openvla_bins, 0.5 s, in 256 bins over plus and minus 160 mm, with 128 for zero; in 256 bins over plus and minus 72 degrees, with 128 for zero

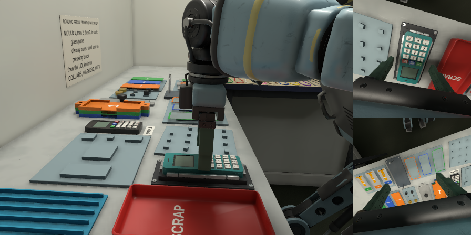R 132 -344 850, -2 95 31, -15 30 -94, 110. L 47 57 485, -3 95 30, -6 30 -95, 85. Base. Camera 250, 2 -95 -31

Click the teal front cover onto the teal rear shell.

128 128 128 128 128 128 255 152 60 120 128 128 128 197 128 128 128
